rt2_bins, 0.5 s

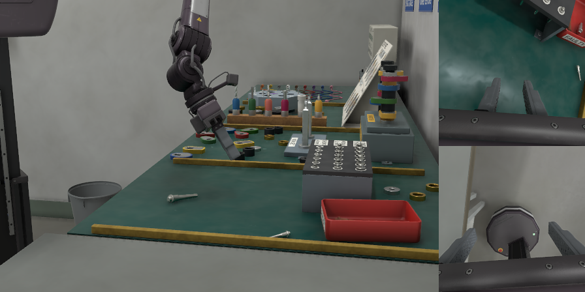R 404 -215 1004, 0 0 -100, -41 -91 0, 110. L 325 441 1005, 46 31 -83, 84 -46 29, 34. Base. Camera 1348 -226 1311, -83 51 -23, 53 85 -1

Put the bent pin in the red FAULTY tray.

0 128 128 128 128 128 128 0 115 72 113 112 162 188 177 128 128 128
